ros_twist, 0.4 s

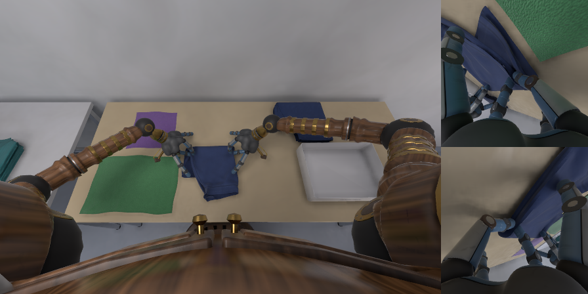R 526 -81 831, -7 58 -81, 6 82 57, 1, tips 0 -11 176, 116 0 177, 0 9 175, -129 0 171. L 525 148 834, -7 -58 -81, -5 81 -58, 0, tips 0 8 182, 127 0 171, 0 -11 183, -130 0 171. Base. Camera 101 -2 1705, 47 -1 -88, -3 -100 0

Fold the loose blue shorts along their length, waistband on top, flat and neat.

right_twist: {linear: {x: 0.002, y: -0.002, z: 0.019}, angular: {x: 0.00, y: 0.00, z: 0.00}}
right_gripper: {position: 0.000}
right_thumb: {thumb_x: 0.000, thumb_y: 0.000, thumb_z: 0.000}
right_index: {index_x: 0.000, index_y: 0.000, index_z: 0.000}
right_middle: {middle_x: 0.000, middle_y: 0.000, middle_z: 0.000}
right_ring: {ring_x: 0.000, ring_y: 0.000, ring_z: 0.000}
left_twist: {linear: {x: 0.004, y: 0.005, z: 0.019}, angular: {x: 0.00, y: 0.00, z: 0.00}}
left_gripper: {position: 0.000}
left_thumb: {thumb_x: 0.000, thumb_y: 0.000, thumb_z: 0.000}
left_index: {index_x: -0.015, index_y: 0.000, index_z: 0.007}
left_middle: {middle_x: 0.000, middle_y: 0.000, middle_z: 0.000}
left_ring: {ring_x: 0.000, ring_y: 0.000, ring_z: 0.000}
cmd_vel: {linear: {x: 0.000, y: 0.000}, angular: {z: 0.000}}
